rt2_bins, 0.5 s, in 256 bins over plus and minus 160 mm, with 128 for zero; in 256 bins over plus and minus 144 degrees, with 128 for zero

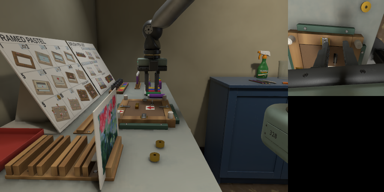R 378 -414 71, 0 0 -100, -99 -16 0, 26. Base. Camera 392 326 219, 2 -97 -23, -100 -2 0

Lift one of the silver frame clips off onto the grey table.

0 147 150 122 128 128 121 194 128 128 128
